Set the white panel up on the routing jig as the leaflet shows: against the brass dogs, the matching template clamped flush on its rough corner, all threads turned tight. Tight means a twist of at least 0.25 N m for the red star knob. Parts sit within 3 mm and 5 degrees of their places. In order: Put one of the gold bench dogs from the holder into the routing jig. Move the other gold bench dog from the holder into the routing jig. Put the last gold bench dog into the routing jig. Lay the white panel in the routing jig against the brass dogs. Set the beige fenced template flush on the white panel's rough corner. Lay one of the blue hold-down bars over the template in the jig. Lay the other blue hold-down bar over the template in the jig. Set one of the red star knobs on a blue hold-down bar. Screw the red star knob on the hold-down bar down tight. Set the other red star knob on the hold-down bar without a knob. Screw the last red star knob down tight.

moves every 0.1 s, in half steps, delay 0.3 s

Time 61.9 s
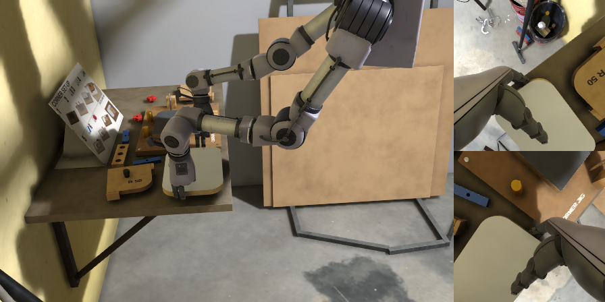C530 R467703624504560420498580560096t515488623i526611622m505613623r489540566l473538559e540625623 L454703569496560580497420560096t515512623i527388622m505386623r489460566l473462559e538646534

Ri499490504m500487503 Li498515506m500517505
Ri499490504m500486503 Li498517506m500519505
R499500476i499489504m500485503 Li498518506m500520505
R498498474i499488504m500484504 L506502531i498518506m500521504
R498496471i499487505m500483504 L506498531i498518505m500521503
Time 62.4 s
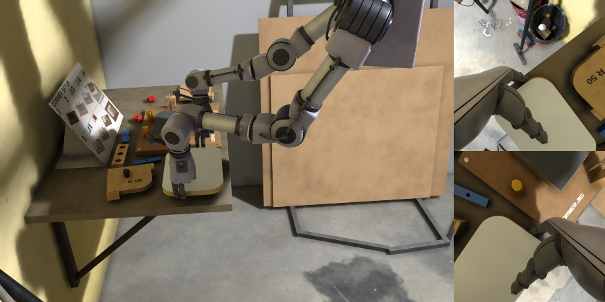C530 R467703624504561421498579561096t515488623i526610623m505612623r489540566l473538559e540626623 L454703569495562579497421562096t515512623i527387621m505385623r489460566l473462559e538646535

R497488470i498485505m500481504 L505488529i498518505m500521503
R498478468i498483506m500479504 L505476529i498518505m500521503
R495462468i498482506m500477504 L505460529m500520503
R495448468i498481506m500475504 L503446530m500520502
R495434468i498480506m500474504 L502434529i498516504m500520502
